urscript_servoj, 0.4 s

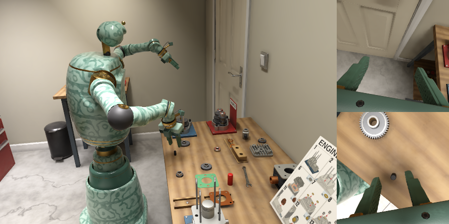R joints 78 73 -91 129 91 -74 -154, 393 -266 68, 17 21 -96, 80 -60 1, 42. L joints 46 96 -23 126 -123 72 16, 482 413 307, 70 -3 -72, -4 -100 -1, 79. Torso joints 298. Base. Camera 316 -1413 691, 4 93 -37, 100 -7 -6
servoj([1.3677, 1.2777, -1.5830, 2.2562, 1.5889, -1.2905, -2.6867]) # right
rq_move(159) # right
servoj([0.7943, 1.6691, -0.4066, 2.1984, -2.1494, 1.2508, 0.2867]) # left
rq_move(73) # left
set_torso([0.298])
set_base([0.000, 0.000, 0.0000])

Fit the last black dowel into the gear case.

servoj([1.3360, 1.2629, -1.5914, 2.2308, 1.5522, -1.2517, -2.7028]) # right
rq_move(196) # right
servoj([0.7935, 1.6668, -0.4050, 2.1980, -2.1516, 1.2538, 0.2857]) # left
set_base([0.000, 0.000, -0.0003])
